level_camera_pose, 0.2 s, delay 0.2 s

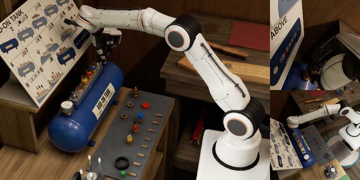R -136 1028 1529, -1 100 1, 44 0 90, 2, tips 13 53 175, 35 75 177, 7 76 177, -14 61 79, -31 59 72. Base. Camera 1263, 0 63 78, 100 -1 0
R466757632499600501544500590002t500500500i500500500m500500500r500500500l500500500 B500500500

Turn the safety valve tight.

R466757632500600500554500584000t520529488i495483492m500487493l501500500
